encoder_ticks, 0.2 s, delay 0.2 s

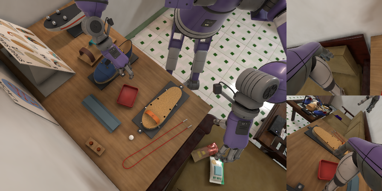R joints 41 122 -54 119 -16 35 81, 304 -389 151, 1 1 -100, 56 83 2, 96, tips 15 -11 124, 23 99 126, 6 104 125, -10 40 66. L joints 110 14 -71 86 -132 93 -116, 598 -26 260, 0 0 -100, -100 0 0, 96, tips 15 12 123, 21 -106 124, 4 -106 125, -13 -107 122. Torso joints 431. Base. Camera 701 -291 814, -39 1 -92, -8 100 5
2513,3437,1430,3406,1866,2447,2971,96,15,-11,124,23,99,126,6,104,125,-10,40,66,3299,2202,1243,3026,548,3100,730,96,15,12,123,21,-106,124,4,-106,125,-13,-107,122,431,0,0,2048

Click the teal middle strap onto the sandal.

2659,3515,1182,3303,1903,2641,2752,96,15,-11,124,24,103,125,6,105,125,-10,40,66,3299,2202,1243,3026,548,3101,730,96,15,12,123,21,-106,124,4,-106,125,-13,-107,122,431,0,0,2048
